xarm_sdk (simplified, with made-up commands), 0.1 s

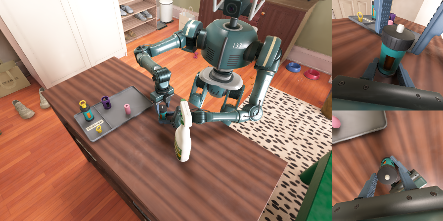R 497 -169 95, 0 0 -100, -92 38 0, 55. L 497 -169 15, 16 -92 -37, -99 -17 -1, 46. Base. Camera 1061 153 800, -59 -31 -75, -47 88 0
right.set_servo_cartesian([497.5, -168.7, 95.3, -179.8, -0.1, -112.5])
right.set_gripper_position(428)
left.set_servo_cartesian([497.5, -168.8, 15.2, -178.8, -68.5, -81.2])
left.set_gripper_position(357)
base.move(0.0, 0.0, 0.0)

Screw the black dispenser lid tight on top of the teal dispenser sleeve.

right.set_servo_cartesian([498.0, -169.5, 94.3, -179.8, -0.1, -112.5])
right.set_gripper_position(476)
left.set_servo_cartesian([497.6, -168.5, 8.6, -178.7, -67.8, -81.2])
left.set_gripper_position(287)
base.move(0.1, -0.2, 0.0)
